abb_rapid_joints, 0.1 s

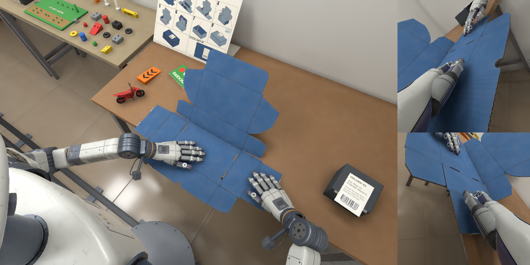R joints -7 47 2 108 81 -63 -51, 441 -306 748, 11 12 -99, 55 82 16, 31, tips 56 104 74, 29 144 94, 4 157 98, -17 146 96, -40 125 83. L joints 9 36 -43 123 32 -47 0, 409 36 743, 19 -23 -95, -58 76 -30, 28, tips 55 -104 75, 28 -142 99, 4 -151 105, -16 -143 100, -40 -123 85. Torso joints 632. Base. Camera 177 -250 1588, 40 31 -86, 55 -83 -5
T_ROB_R: MoveAbsJ [-7.3,46.9,2.2,107.6,80.9,-63.4,-51.2], vmax, fine, tool0;
T_ROB_R: g_MoveTo 31.4;
T_ROB_R: Set_thumb [55.6,104.0,74.3];
T_ROB_R: Set_index [28.9,143.9,93.9];
T_ROB_R: Set_middle [4.4,156.9,97.6];
T_ROB_R: Set_ring [-16.9,145.8,96.2];
T_ROB_R: Set_little [-39.8,124.7,83.3];
T_ROB_L: MoveAbsJ [8.6,36.1,-43.2,122.6,31.9,-46.6,0.1], vmax, fine, tool0;
T_ROB_L: g_MoveTo 27.7;
T_ROB_L: Set_thumb [55.0,-103.6,74.8];
T_ROB_L: Set_index [27.6,-141.8,99.2];
T_ROB_L: Set_middle [3.8,-150.8,105.0];
T_ROB_L: Set_ring [-16.0,-142.9,100.3];
T_ROB_L: Set_little [-39.9,-123.1,85.2];
Set_torso [632.0];
Set_base [0.0,0.0,0.0];

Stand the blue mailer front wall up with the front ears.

T_ROB_R: MoveAbsJ [-5.6,47.7,-0.8,106.6,78.2,-65.4,-49.3], vmax, fine, tool0;
T_ROB_R: g_MoveTo 16.1;
T_ROB_R: Set_thumb [55.7,104.3,74.4];
T_ROB_R: Set_index [28.4,139.3,98.6];
T_ROB_R: Set_middle [8.3,137.0,116.9];
T_ROB_R: Set_ring [-16.9,135.9,107.1];
T_ROB_R: Set_little [-39.8,124.0,83.6];
T_ROB_L: MoveAbsJ [12.4,35.2,-44.0,124.1,33.7,-54.7,1.5], vmax, fine, tool0;
T_ROB_L: g_MoveTo 9.5;
T_ROB_L: Set_thumb [55.1,-103.6,74.8];
T_ROB_L: Set_index [28.1,-141.6,99.0];
T_ROB_L: Set_middle [7.4,-133.2,119.0];
T_ROB_L: Set_ring [-16.1,-142.9,99.8];
T_ROB_L: Set_little [-39.6,-122.7,85.4];
Set_torso [630.9];
Set_base [0.0,-0.1,0.0];
